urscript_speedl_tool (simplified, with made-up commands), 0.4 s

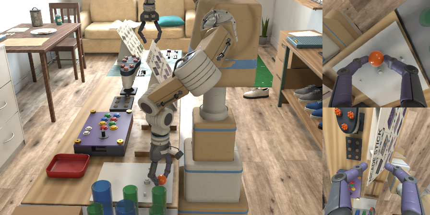R -62 418 1683, 0 100 0, 100 0 9, 38, tips 0 -27 146, 0 27 147. L -14 706 933, 0 100 0, -59 0 -80, 28, tips 0 23 146, 0 -22 146. Base. Camera 749, -1 43 90, 100 2 0

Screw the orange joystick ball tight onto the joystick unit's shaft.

right: speedl(in_tool([0.000, 0.001, 0.000, 0.00, 0.00, 0.00]), a=5)
right: rq_move(179)
right: set_thumb([0.000, 0.000, 0.000])
right: set_index([0.000, 0.000, 0.000])
left: speedl(in_tool([-0.116, -0.026, -0.073, 0.00, 0.00, -0.44]), a=5)
left: rq_move(227)
left: set_thumb([0.000, 0.000, 0.000])
left: set_index([0.000, 0.000, 0.000])
set_base([0.000, 0.000, 0.000])
